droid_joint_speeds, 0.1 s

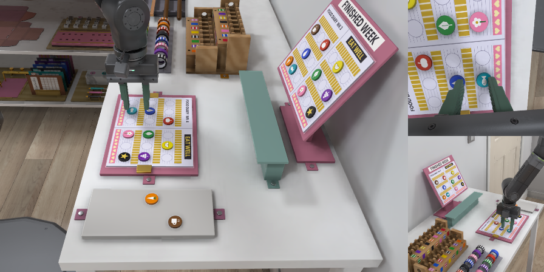R joints -22 46 103 -1 30 121, 478 95 36, 1 0 -100, -99 15 -1, 36. Torso joints 479. Camera 482 -629 564, 17 73 -66, 98 -18 5

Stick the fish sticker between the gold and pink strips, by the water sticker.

[0.04, 0.07, -0.06, -0.03, -0.06, -0.09, 0.68, 0.000]
